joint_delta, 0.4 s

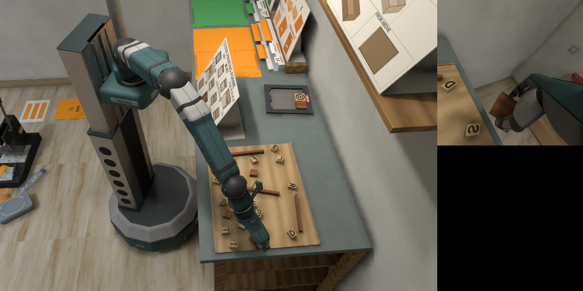R joints 39 70 57 15 10, 656 -464 119, 8 7 -99, 68 -74 0, 30, tips 16 15 124, 15 76 126, 6 44 66. Torso joints 786. Base. Camera 633 -941 1172, -15 62 -77, 97 24 0

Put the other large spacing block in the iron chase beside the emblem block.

R500466572461499485t499505500i501494499m500500501 B500500500
